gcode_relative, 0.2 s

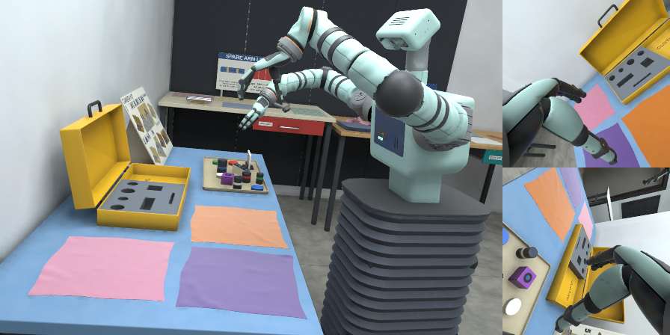R 493 -292 214, 50 -14 -86, 41 91 9, 81, tips 13 -10 103, 18 89 104, 3 90 105. L 548 153 371, 0 0 -100, -100 0 0, 81, tips 13 10 103, 18 -89 104, 3 -90 105. Base. Camera 764 1168 488, -20 -94 -28, -98 17 11

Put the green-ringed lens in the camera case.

T1 G91 G1 X-29.8 Y4.3 Z-22.7 A5.0 B13.5 C-5.2 S80.6
